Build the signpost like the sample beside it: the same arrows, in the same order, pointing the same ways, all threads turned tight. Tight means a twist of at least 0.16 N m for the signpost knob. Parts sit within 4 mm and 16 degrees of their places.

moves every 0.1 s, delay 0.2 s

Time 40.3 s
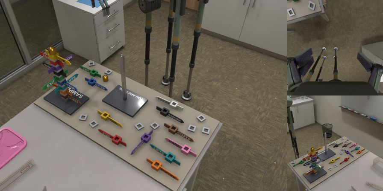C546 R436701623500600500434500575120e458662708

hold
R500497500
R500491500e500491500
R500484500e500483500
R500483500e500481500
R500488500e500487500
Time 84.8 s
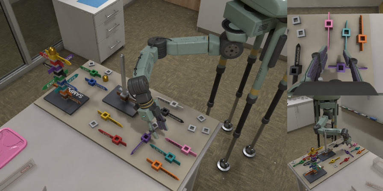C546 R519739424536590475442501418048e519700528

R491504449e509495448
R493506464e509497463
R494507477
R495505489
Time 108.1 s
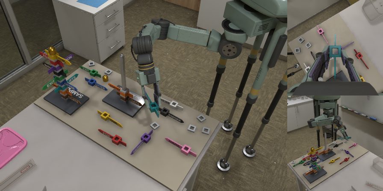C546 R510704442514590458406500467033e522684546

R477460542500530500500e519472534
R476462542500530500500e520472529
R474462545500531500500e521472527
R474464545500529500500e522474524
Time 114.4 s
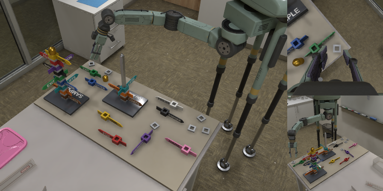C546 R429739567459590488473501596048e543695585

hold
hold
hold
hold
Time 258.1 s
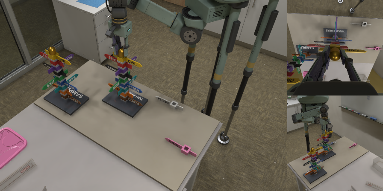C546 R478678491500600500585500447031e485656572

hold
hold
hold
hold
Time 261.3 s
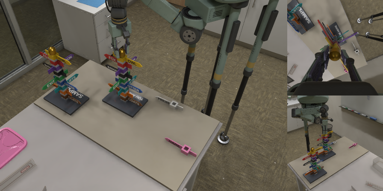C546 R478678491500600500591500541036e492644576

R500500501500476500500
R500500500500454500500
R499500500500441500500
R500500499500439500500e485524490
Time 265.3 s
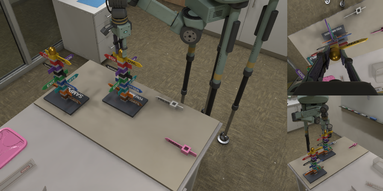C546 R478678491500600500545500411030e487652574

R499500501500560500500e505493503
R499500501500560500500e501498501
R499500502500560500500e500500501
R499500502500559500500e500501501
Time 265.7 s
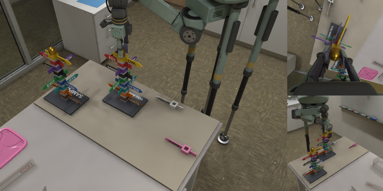C546 R478678491500600500465500406030e491646576

R499500502500559500500e500501501
R500500503500559500500e499501501
R500500503500559500500e499501501
R500500503500560499500
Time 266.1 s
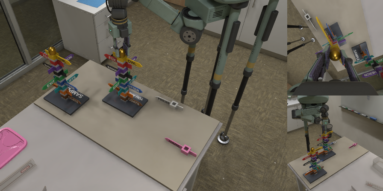C546 R478678490500600500412500453030e491646575

R500500503500559499500e502498501
R501500503501558499500e498503500
R501500503501559499500e499501500
R501500502501559499500e500500500
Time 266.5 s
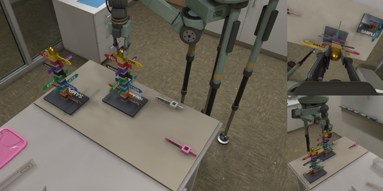C546 R478678491499600499405500532030e491645576

R502500503500559499500e499503500
R502500502500560499500e500500501
R502500502500557499500e499501501
R502500502500554499500
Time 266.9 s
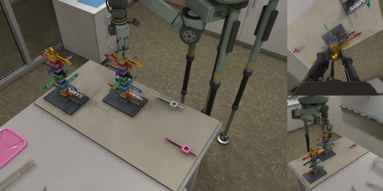C546 R478678491499600500469500595030e491646576

R502500501500548499500e499503500
R502500501500541499500
R502500501499534499500e498504501
R502500501499529499500e497505501
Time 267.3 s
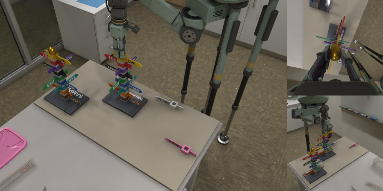C546 R478678491499600500534500594030e491645576

R502500501499524500500
R502500500500520500500
R502500500500516500500
R502500500500510500500
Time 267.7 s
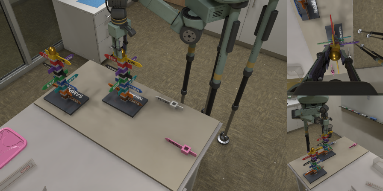C546 R478678491500600500569500572030e491646576

hold
hold
R500500500500500500500
hold
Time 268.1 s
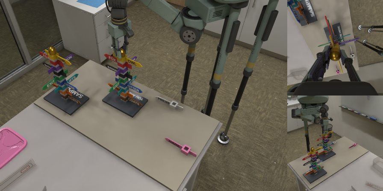C546 R478678491500600500579500562030e492645576

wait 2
R501500500500500500525
R501499500500501500500
R501494500
R502487501
R507478505
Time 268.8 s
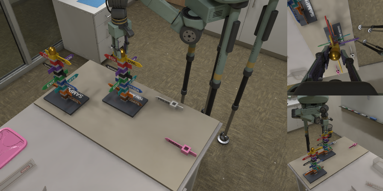C546 R478678491500600500579500561037e492645576

R513470510
R518462514
R521460516
R521465515e508491504
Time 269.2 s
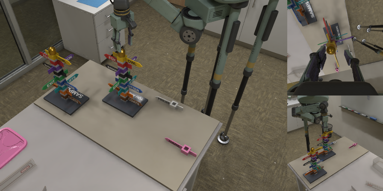C546 R481668494500600500579500561055e494642576

R516475512500500499500e503497503
R509487507e500500501
R503496502
R501500500500500500500
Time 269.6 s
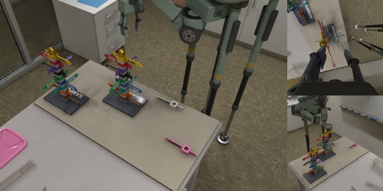C546 R489655499500600499579500561055e497637578

hold
hold
hold
hold
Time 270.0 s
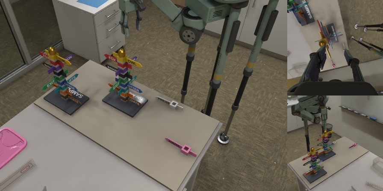C546 R490655499500600499579500561055e498637579

hold
hold
hold
hold
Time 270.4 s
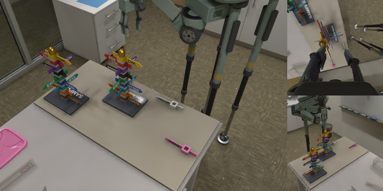C546 R490655499500600499579500561055e498637579

hold
hold
hold
hold
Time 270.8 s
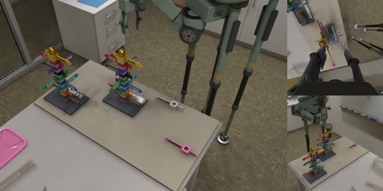C546 R490655499500600499579500561055e498637579

done
